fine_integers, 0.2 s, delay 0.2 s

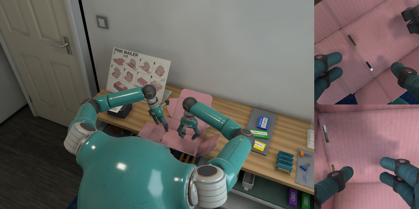R 476 -35 873, 6 -2 -100, 0 100 -2, 36, tips 0 -27 145, 12 26 146, -12 26 146. L 461 111 909, 9 -27 -96, -58 -79 17, 67, tips 0 42 145, 12 -41 147, -12 -41 147. Base. Camera -424 -283 1890, 68 33 -65, 42 -91 -1
47590,-3485,87284,15,30856,-246,3568,0,-2683,14501,1151,2634,14644,-1152,2556,14644,46088,11075,90885,27638,-8771,2401,6653,0,4241,14531,1152,-4113,14654,-1152,-4131,14680,0,0,0

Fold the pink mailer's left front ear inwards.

47566,-3349,82821,19,30769,-111,3632,0,-2683,14601,1152,2629,14700,-1151,2656,14644,43793,13606,90983,24797,-11181,3417,7670,0,4673,14532,1151,-4535,14657,-1152,-4608,14682,-5,10,0
